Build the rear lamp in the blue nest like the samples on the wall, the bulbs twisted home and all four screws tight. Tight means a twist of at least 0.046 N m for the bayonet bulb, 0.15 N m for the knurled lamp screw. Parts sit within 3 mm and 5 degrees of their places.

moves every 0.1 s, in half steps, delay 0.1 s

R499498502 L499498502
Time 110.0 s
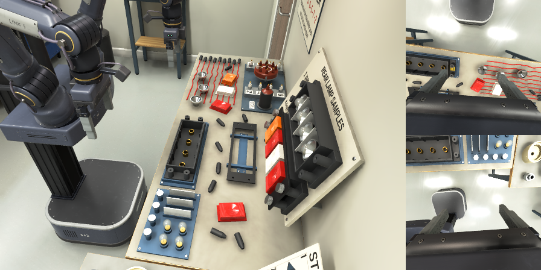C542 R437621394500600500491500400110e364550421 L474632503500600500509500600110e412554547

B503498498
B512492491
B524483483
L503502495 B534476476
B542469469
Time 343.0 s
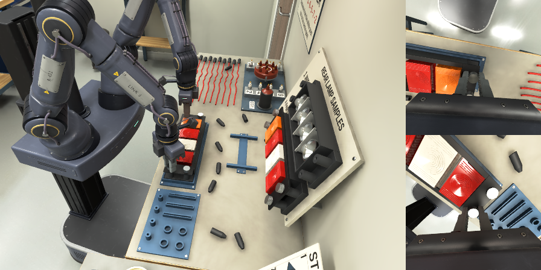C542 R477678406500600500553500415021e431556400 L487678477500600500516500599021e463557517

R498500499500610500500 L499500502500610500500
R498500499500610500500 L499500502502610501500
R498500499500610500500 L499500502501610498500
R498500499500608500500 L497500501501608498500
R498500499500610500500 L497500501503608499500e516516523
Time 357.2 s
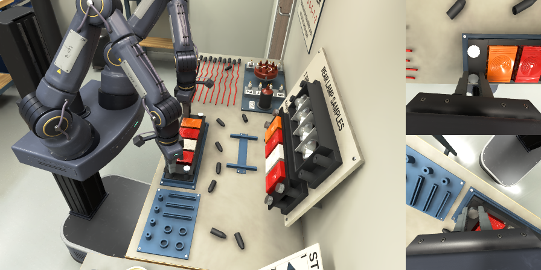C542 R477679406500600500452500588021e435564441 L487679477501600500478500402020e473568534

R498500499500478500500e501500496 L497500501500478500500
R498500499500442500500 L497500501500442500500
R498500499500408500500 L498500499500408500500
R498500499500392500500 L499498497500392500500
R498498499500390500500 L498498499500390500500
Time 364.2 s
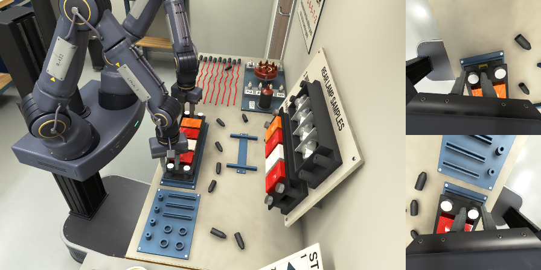C542 R477679406500600500407500462031e433557420 L487679477500600500594499467030e468562526

R497498501501392498500 L498498499500390500500
R497498501500392500500 L497498501500392500500
R498498499500392500500 L497498501500392500500e493492486
R498500499500392500500 L498500499500390500500
R497500501500390500500 L500500500500390500500
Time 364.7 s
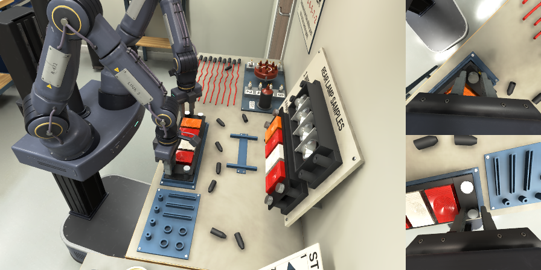C542 R477679406500600500486500401031e432556407 L487679477501600500576499565030e465559520

R497498501500390500500 L497498501498390499500
R498498499500392500500 L497498501498392499500
R497498501500394500500 L497498501500394500500
R498498499500394500500 L500498500500392500500
R498498499500390500500 L500498500500390500500
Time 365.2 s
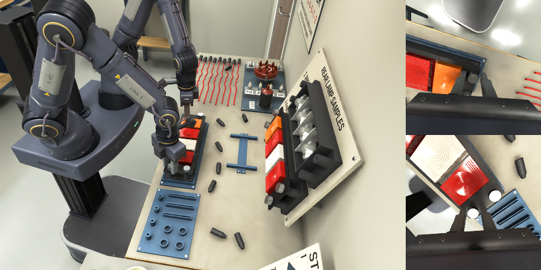C542 R477679406500600500578500438031e431558396 L487679477501600500483500599030e462556514

R499500502500392500500 L497500501500392500500
R499500502501390498500 L497500501498390499500
R497498501501390498500e498510470 L497498501498390499500
R497498501500394500500 L497498501500392500500
R497500501500394500500 L498500499500392500500e491496474
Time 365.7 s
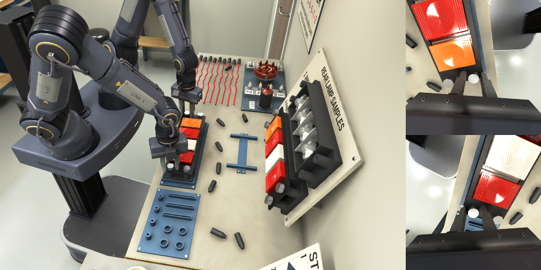C542 R477679406500600500593500537031e430560386 L487679477501600500406501534030e458554506

R498500499500392500500 L498500499500394500500
R498498499500400500469 L499498502500402500469
R499498502500448500500 L499498502498446499500
R499500502500498500500 L497498501500498500500
R499500502500552500500 L497500501500554500500
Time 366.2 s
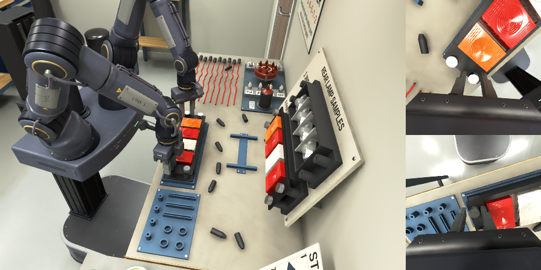C542 R477679406500600500534500594023e431563379 L487679477500600500413500451030e455553500

R498500499500592500500 L500500500500592500500
R497500501500610500500 L499498502500608500500
R497500501500610500500 L499498502501610498500
R497500501500610500500 L497498501501610498500
R497500501500608500500e504488541 L497498501500608500500
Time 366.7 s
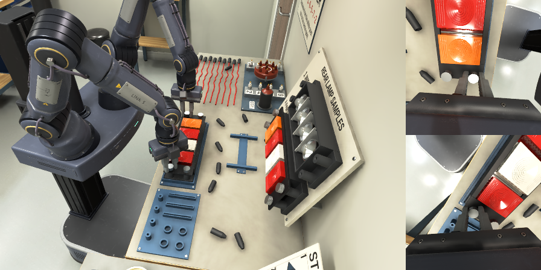C542 R477679406500600500590500543021e430561385 L487679477501600500404500527020e458554506

R497500501500610500500 L499498502500610500500
R497500501499608502500 L499498502500608500500
R498500499499610502500 L499498502500610500500
R498500499499608502500 L497498501502608501500
R498500499499608502500 L497498501503606499500
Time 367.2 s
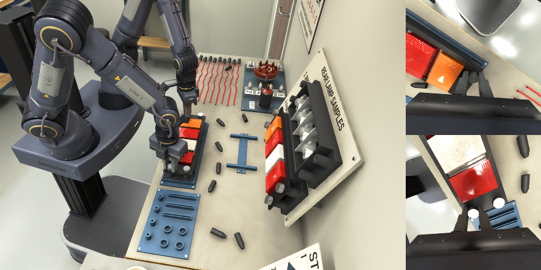C542 R477679406500600500583500444021e431558395 L487679477501600500475500597020e461556513

R498500499500608500500 L499498502501608498500
R497500501500610500500 L499498502500610500500
R497500501500610500500 L499498502502610501500
R498500499500608500500 L499498502503610499500
R498500499499608502500e506502552 L497498501501610498500
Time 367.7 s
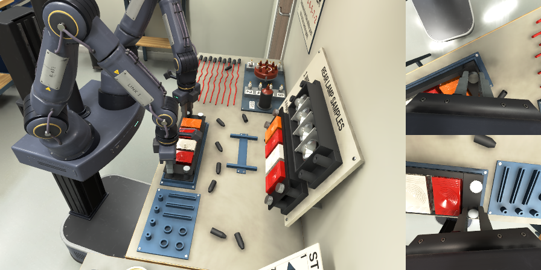C542 R477679406500600500494500400021e431556406 L487679477500600500570500571020e465558519

R498500499499610502500 L497498501501610498500
R498500499500610500500 L499498502501610498500
R498500499500610500500 L499498502501610498500
R498500499499606502500 L499498502501608498500e516516523
R498500499499608502500 L499498502501610498500
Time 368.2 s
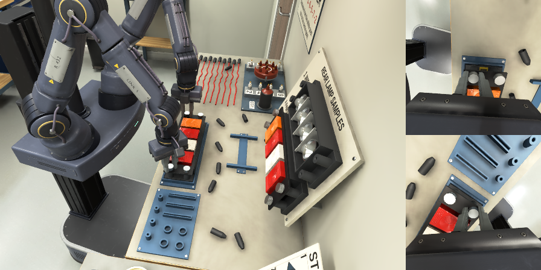C542 R477679406500600501411500455021e432557419 L487679477500600500597500476020e468562525

R498500499497610501500 L499498502501610498500
R498500499498610499500 L497498501501608498500
R497500501500604500500 L497500501501602498500
R498500499500568500500e505518539 L497500498500568500500
R500500500500534500500 L498498499500534500500
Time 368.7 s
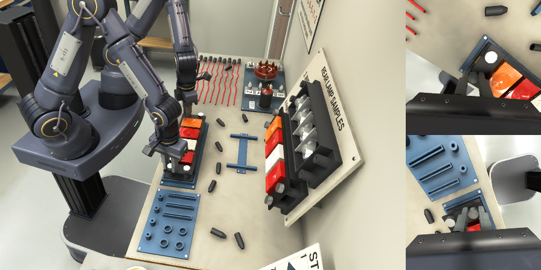C542 R477679406500600500414500552021e434561433 L487679477501600500530500405021e471566530

R500500500 L498498499500512500500
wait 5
L498498496
hold
hold
R498500499500540500500 L498498496500542500500
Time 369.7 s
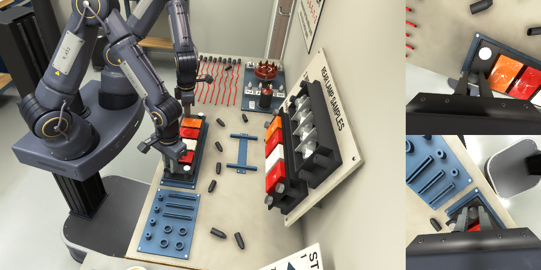C542 R477679406500600500423500564021e434562436 L487679477500600500516500401020e471566531

R498500499500576500500 L499498497500576500500
R499500502500562500500 L498498499500562500500
R498500499498530499500 L497498498500530500500
L497498498500512500500
hold
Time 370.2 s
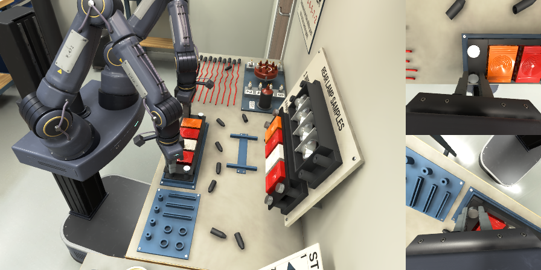C542 R477679406500600500454500589021e435565442 L487679477500600500476500403021e473568533

hold
hold
hold
R497500498500542500500
R497500498500576500500
R497500501500558500500 L498498499
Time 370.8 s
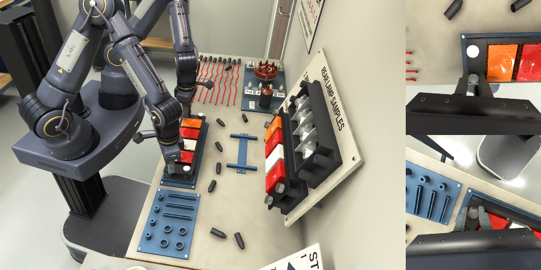C542 R477679406499600500481500598021e435567445 L487679477500600500475500403020e473568533

R500500500500530500500
hold
hold
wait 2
R498500499501502498510 L498498499501500498510
hold
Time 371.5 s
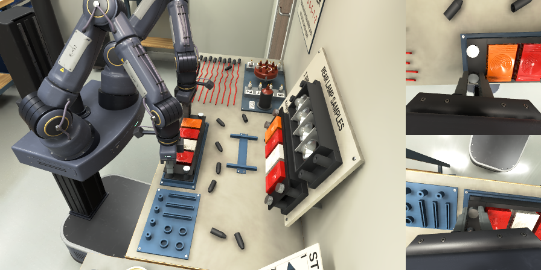C542 R477679406499600500494500600021e436568447 L487679477500600500475500403020e473568533

hold
R497500501500500500500 L498498499500500500500
hold
hold
R497486498 L497484501
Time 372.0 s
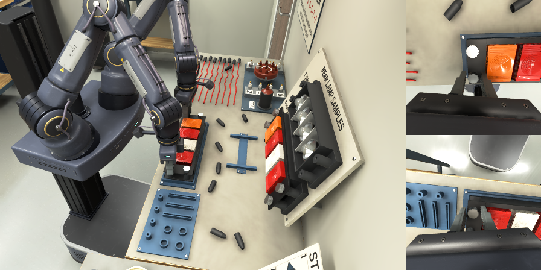C542 R477679406500600500495500600031e436568447 L487679477500600500475500403030e473568533

R498460496 L497460501
R495438489 L500438507
R490426479 L503426521
R488432468500482500540 L508432532500482500540
R487450465500450500540 L509450533500450500540
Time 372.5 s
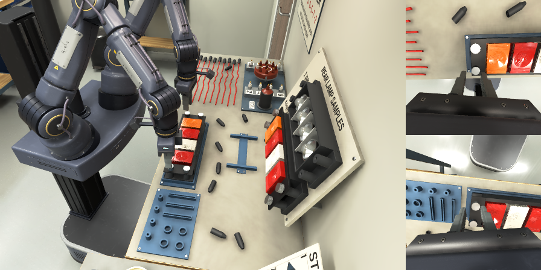C542 R476667404500600500495500600031e429563446 L488667479501600500475500403030e462562537

R487468462500426500540 L509466533500426500540
R486474460500414500540 L512474537500414500540
R484476456500408500540 L512476544500408500540
R483480453500408500540e476474431 L512480547500408500540
R482482447500406500528e476478428 L514482550500406500540
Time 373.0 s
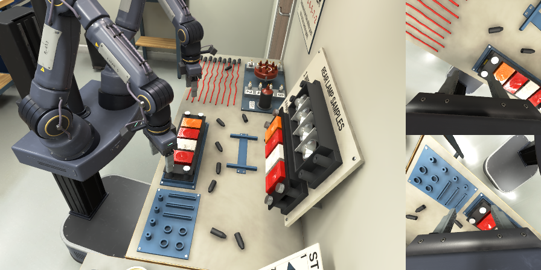C542 R472657392500600500426500568089e419552426 L492657491500600500550500413076e445554538

R482486445500406500500e474480423 L516484556500408500527
R478488440500406500500e471484421 L518486563500408500500
R476490436500408500500e472490423 L519490565500408500500
R476492428500406500500e474496427 L521492569500406500500
R473494425500408500500e477500434 L523494573500408500500
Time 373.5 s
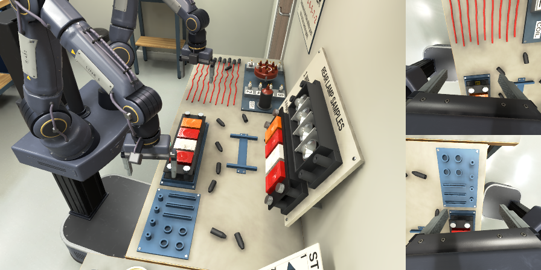C542 R468654377500600500400500493110e413549408 L497653506500600499597500476110e438553537

R474500427500408500500e482502440 L522500572500408500500
R478508440500410500500e491504453 L517508562501412498500
R485514454498418499500 L512514547503418499500
R491516477498436499500 L507516526500436500500
R496512492500458500500 L501514510500460500500
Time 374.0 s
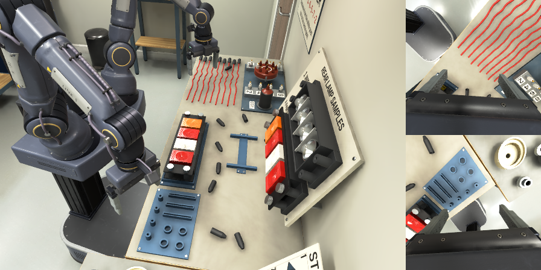C542 R462655359500600500439500421110e409549393 L502655523501600500582499557110e438553538

R497506498500482500500 L498506503500484500500
hold
hold
hold
hold
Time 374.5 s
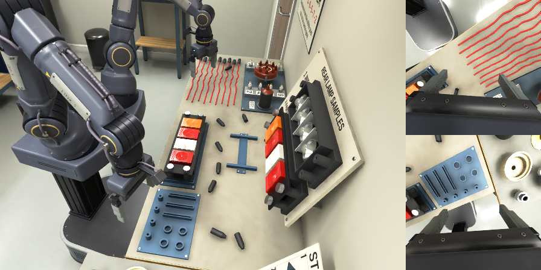C542 R462657358500600500455500411110e409550392 L503657524501600500570500571110e439553538

hold
hold
hold
hold
hold
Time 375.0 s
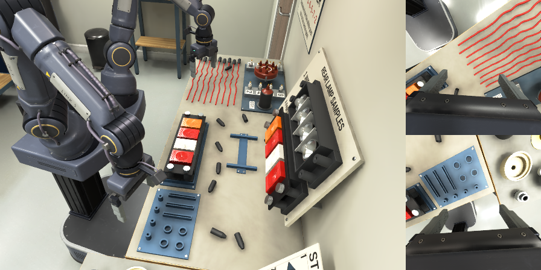C542 R462657358500600500455500411110e409550392 L503657524501600500571500571110e439553538

done
